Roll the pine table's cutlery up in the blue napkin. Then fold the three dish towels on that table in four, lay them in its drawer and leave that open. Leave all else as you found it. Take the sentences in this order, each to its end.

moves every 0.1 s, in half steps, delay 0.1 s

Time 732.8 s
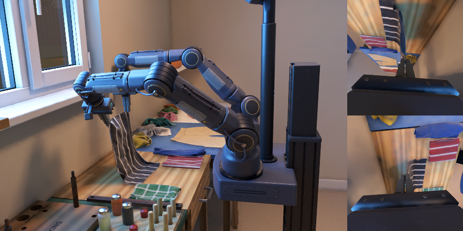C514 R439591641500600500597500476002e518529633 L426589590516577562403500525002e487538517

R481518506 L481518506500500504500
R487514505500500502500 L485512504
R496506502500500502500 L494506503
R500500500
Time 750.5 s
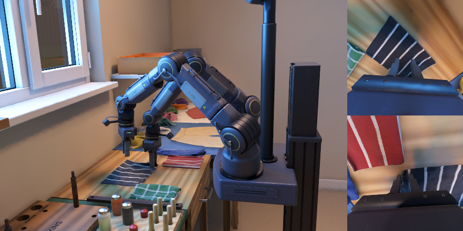C514 R469652626497600498472497404017e518533609 L441630607493600502465496593030e498531563

R504508498500500500494
R502506498
R504506498502502500494
R502506496502500498494
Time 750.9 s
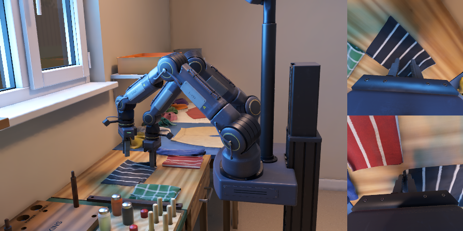C514 R469652625497600498472497404006e518533609 L441630607493600502465496593030e498531563

R502508496
R504506496500500500500
hold
hold
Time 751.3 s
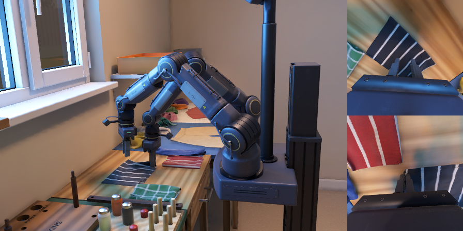C514 R469652625497600499472498404004e518533608 L441630608493600502465496593030e498531563

R504506498502500502500 L500498504500506500500
R502504498501500506500 L499500510498512500500
R502504498503500510500 L498502518498518500500
R504502498505500513500 L497504528500524500503
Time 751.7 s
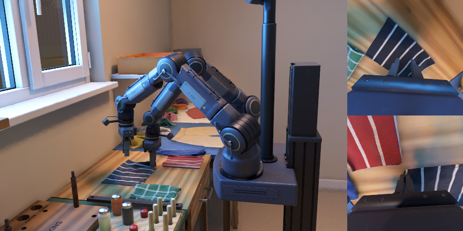C514 R469651625494600499472498404004e520532608 L441630609493600501470497595030e497533564

R504502498504500515500 L497508532500526502500
R502500498504500517500 L496510536498528502500
R502500498504500519500 L498510540498526500500
R502500500504500519500 L498514540498526500500
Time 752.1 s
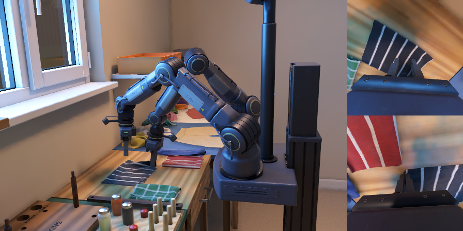C514 R469651625483598503472498404004e523529608 L440632617493600502490498599033e494538568

R504498500506502521500 L497516546498526502500
R504498500506502523500 L495518550498526502500
R502498500506500523500 L496522554498524502500
R502500500506500521500 L496526556496524502500
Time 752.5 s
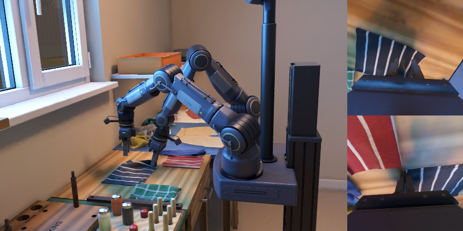C514 R469650625468594506472497404004e525526611 L439636627493600501510500600033e492547575

R502500500506500519500 L498530552496522502500
R502500500504500517500 L501534544498520500500
R502500500503500512500 L502534532500516500500
L500528518500510500500
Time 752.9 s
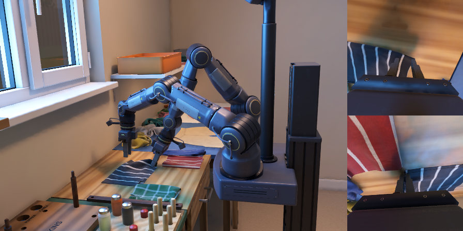C514 R469650625456589509472496404004e524525615 L438643638493600499526502597033e491558583

R502502500502500502500 L501514508
hold
L502498498
hold
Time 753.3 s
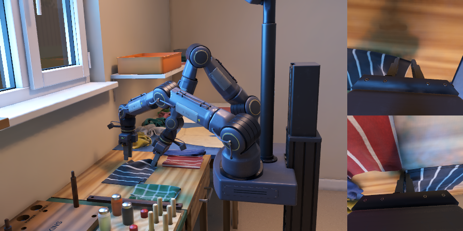C514 R469650625454588510473497404004e524525615 L438646639493600500528502596033e491560584

hold
L504498498500504500500
L508500499500508500500
L514506500500514500500
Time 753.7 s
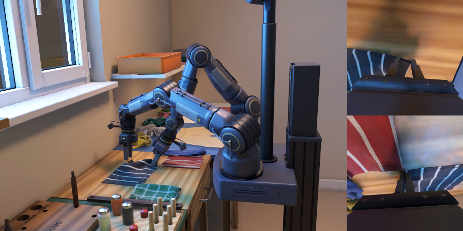C514 R469650625454588510473497404004e524525615 L439646639493600500530502595033e491559584

L518510498500518500500
L518512498500516498500
L516516498498510498500
L510516497498506500500
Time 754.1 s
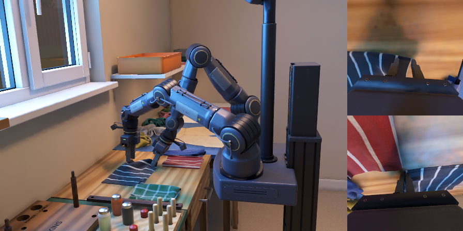C514 R469650625454588510473497404004e524525615 L442648639494600500541502591033e491558583

L506512499
L504504498
hold
hold
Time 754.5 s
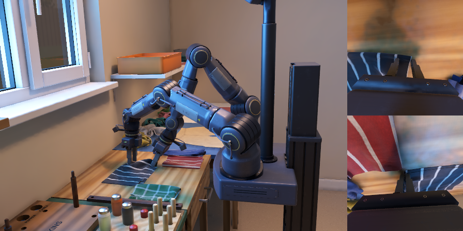C514 R469650625454588510473497404004e524525615 L443651639494600500542503590033e491559583

hold
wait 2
L500500498e504500504
L500500496
hold
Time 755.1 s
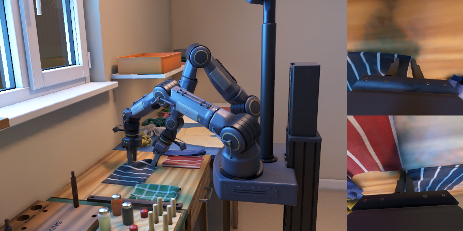C514 R469650625454588510473497404004e524525616 L443651639494600500542503590033e491558584

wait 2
L502500500
L502504500
L500506500
L500508498
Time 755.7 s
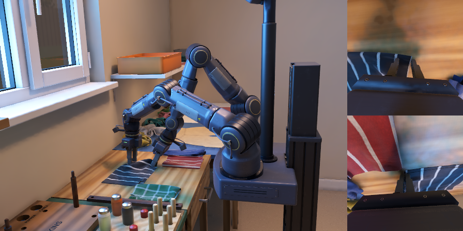C514 R469650625454588510473496404004e524525616 L443651639494600500542503591033e491559584

L500508498500500500495
L500508496
L499508494500500500490
L499508494502500500495
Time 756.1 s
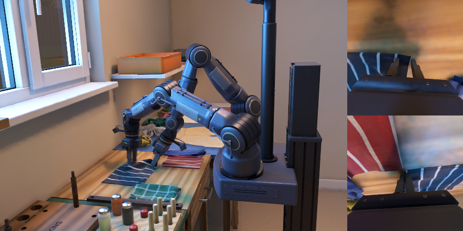C514 R469650625454588510473496404004e524525616 L443651638494600499542503591024e491559584

L500506496
L501506494500500500500
L501508494500500500497
L501508494
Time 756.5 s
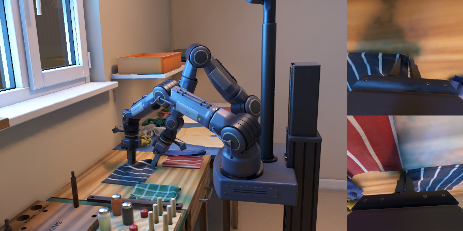C514 R469650625454588510473496404004e524525616 L442651638494600500542503591025e491558583

L501506494500500500490
L499506492500500500490
hold
L502508498500500500503
